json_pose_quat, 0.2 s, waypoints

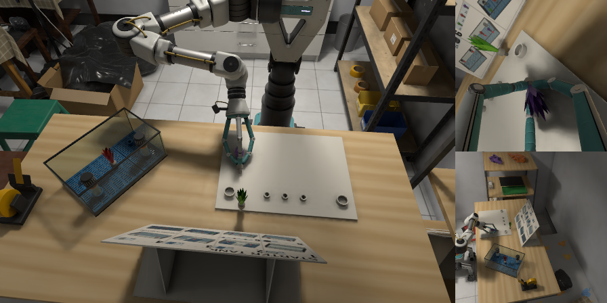R 545 -135 31, 76 14 -63, -62 -12 -78, 9, tips 0 -12 198, 10 4 199, -10 3 199. Base. Camera 1099 -83 795, -61 -10 -79, -14 99 -2
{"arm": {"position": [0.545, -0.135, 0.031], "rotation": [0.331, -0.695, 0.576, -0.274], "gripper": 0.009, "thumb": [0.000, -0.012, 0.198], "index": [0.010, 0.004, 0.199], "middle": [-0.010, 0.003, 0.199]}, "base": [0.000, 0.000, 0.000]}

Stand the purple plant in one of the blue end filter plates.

{"arm": {"position": [0.545, -0.135, 0.046], "gripper": 0.000, "thumb": [0.000, -0.008, 0.196], "index": [-0.001, -0.001, 0.195], "middle": [0.001, -0.001, 0.195]}}
